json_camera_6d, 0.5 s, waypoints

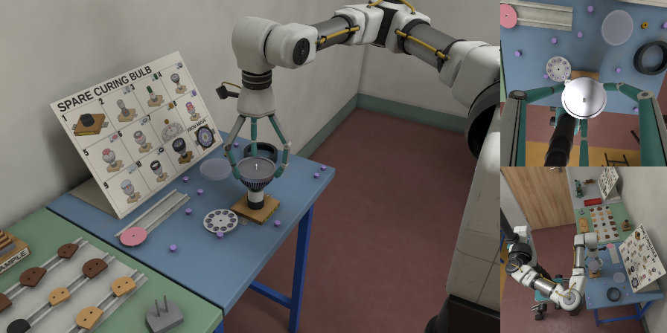R 13 2 902, 0 82 57, 83 -32 46, 87, tips 0 -49 200, 44 26 200, -43 26 200. Base. Camera 644, 0 -82 -57
{"arm": {"position": [0.013, 0.002, 0.902], "rotation": [-0.556, -0.475, 0.682, 0.831, -0.318, 0.456], "gripper": 0.087, "thumb": [0.000, -0.049, 0.200], "index": [0.044, 0.026, 0.200], "middle": [-0.043, 0.026, 0.200]}, "base": [0.000, 0.000, 0.000]}

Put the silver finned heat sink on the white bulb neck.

{"arm": {"position": [0.013, 0.013, 0.911], "rotation": [-0.527, -0.478, 0.703, 0.850, -0.306, 0.430], "gripper": 0.073, "thumb": [0.000, -0.044, 0.199], "index": [0.037, 0.021, 0.199], "middle": [-0.036, 0.022, 0.199]}, "base": [0.000, 0.000, 0.000]}
